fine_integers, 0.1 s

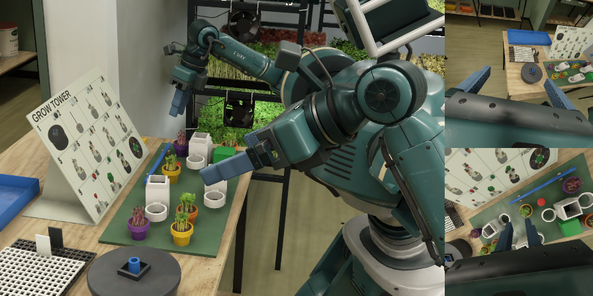R 322 -474 215, 30 -3 -95, -60 -79 -16, 26. L 384 271 438, 63 -54 -56, -66 -75 0, 110. Base. Camera 566 880 737, -24 -88 -41, -97 24 4
32232,-47412,21518,-28696,9968,-4525,2574,38395,27064,43842,23582,-8865,12549,11000,0,0,0

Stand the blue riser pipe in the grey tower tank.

32416,-48876,20165,-28040,12250,-3136,2574,38400,27055,43841,23583,-8870,12548,11000,-2,-3,0
